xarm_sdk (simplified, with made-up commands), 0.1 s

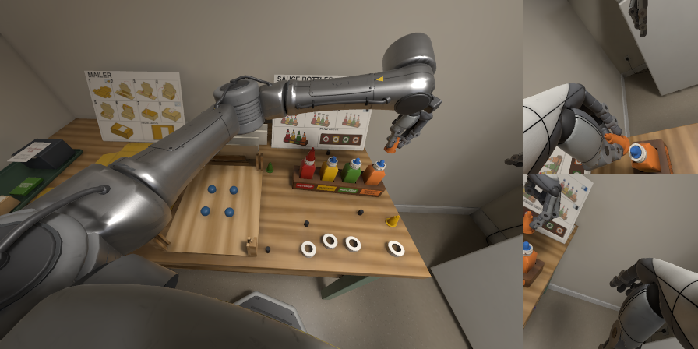R 538 -440 247, 0 0 -100, 100 0 0, 104, tips 9 -10 133, 25 112 135, 6 113 135, -11 113 131. L 638 -210 212, -1 1 -100, -60 80 1, 12, tips 16 -34 134, 26 -61 135, 7 -64 135, -11 -47 60. Base. Camera 129 22 531, 62 22 -75, 33 -94 0
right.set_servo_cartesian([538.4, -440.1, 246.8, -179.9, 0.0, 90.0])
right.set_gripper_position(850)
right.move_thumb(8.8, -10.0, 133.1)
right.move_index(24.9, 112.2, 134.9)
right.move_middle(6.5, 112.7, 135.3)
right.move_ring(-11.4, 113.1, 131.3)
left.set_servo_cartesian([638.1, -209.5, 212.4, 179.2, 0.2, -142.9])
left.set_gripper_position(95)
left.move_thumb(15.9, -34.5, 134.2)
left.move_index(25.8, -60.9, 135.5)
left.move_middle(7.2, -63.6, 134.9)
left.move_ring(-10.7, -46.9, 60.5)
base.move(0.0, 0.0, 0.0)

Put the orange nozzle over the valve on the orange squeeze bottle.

right.set_servo_cartesian([538.4, -439.3, 247.0, -179.9, 0.0, 90.0])
right.move_middle(6.5, 112.7, 135.4)
left.set_servo_cartesian([639.2, -212.2, 182.4, 180.0, 0.3, -143.7])
left.set_gripper_position(0)
left.move_thumb(16.9, -46.5, 130.6)
left.move_index(23.7, -51.6, 131.8)
left.move_middle(6.8, -59.9, 133.1)
left.move_ring(-10.7, -47.0, 60.5)
base.move(0.1, 0.0, 0.0)
